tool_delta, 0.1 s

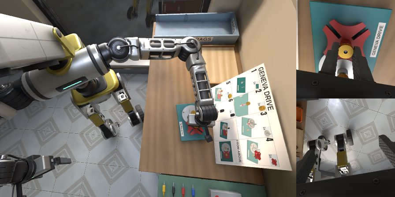R -435 590 -34, 0 100 0, -91 0 -42, 110. L 172 754 158, 0 100 -1, -100 0 8, 24. Base. Camera 824, -9 92 39, 99 10 0

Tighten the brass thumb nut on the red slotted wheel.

R500500500 L499499500500501556476 B500500500
